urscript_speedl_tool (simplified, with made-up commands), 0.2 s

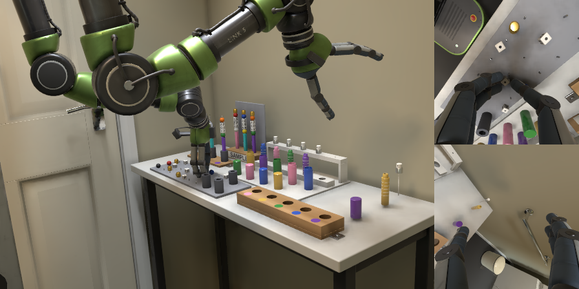R 267 116 927, 77 58 26, 61 -79 -5, 126, tips 0 -75 146, 12 74 147, -12 74 147. L -65 386 1267, 0 100 0, 31 0 95, 13, tips 0 15 145, 12 -14 147, -12 -14 147. Base. Camera 416, -2 24 97, 100 7 0

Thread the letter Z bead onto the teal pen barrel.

right: speedl(in_tool([0.000, 0.000, 0.000, 0.00, 0.00, 0.00]), a=5)
right: rq_move(0)
right: set_thumb([0.000, 0.000, 0.000])
right: set_index([0.000, 0.000, 0.000])
right: set_middle([0.000, 0.000, 0.000])
left: speedl(in_tool([0.000, 0.000, 0.000, 0.00, 0.00, 0.00]), a=5)
left: rq_move(229)
left: set_thumb([0.000, 0.000, 0.000])
left: set_index([0.000, 0.000, 0.000])
left: set_middle([0.000, 0.000, 0.000])
set_base([0.000, 0.000, 0.00])
